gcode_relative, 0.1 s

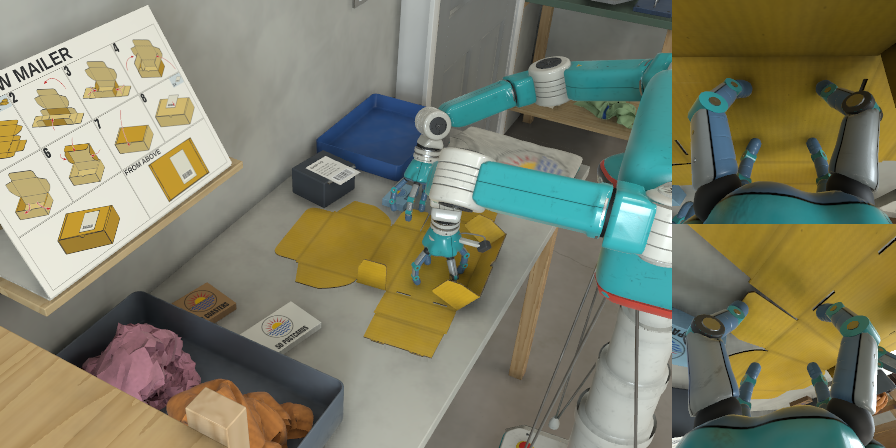R 549 -116 840, 0 37 -93, -1 93 37, 94, tips 0 -56 123, 52 0 123, 0 51 123, -52 0 123. L 432 50 815, 1 0 -100, -72 69 0, 90, tips 0 52 123, 51 0 123, 0 -51 123, -50 0 124. Base. Camera 115 1286 1868, 33 -73 -59, -91 -42 1

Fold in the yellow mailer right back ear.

T1 G91 G1 X0.2 Y4.5 Z8.9 A0.0 B0.0 C0.0 S80.4
T1 M100 (thumb) 0.0 1.9 -0.5
T2 G91 G1 X0.0 Y0.0 Z0.0 A0.0 B0.0 C0.0 S91.5
T2 M100 (ring) -1.0 0.0 0.1
